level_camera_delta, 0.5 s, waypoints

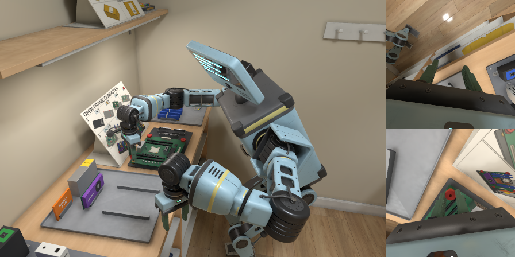R -267 724 1016, 0 100 0, -58 0 82, 23. L -44 674 590, 0 100 0, -82 -1 -57, 58. Base. Camera 786, 1 50 87, 100 -2 0

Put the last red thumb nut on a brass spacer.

R500507502500500500477 L500500500 B500500500
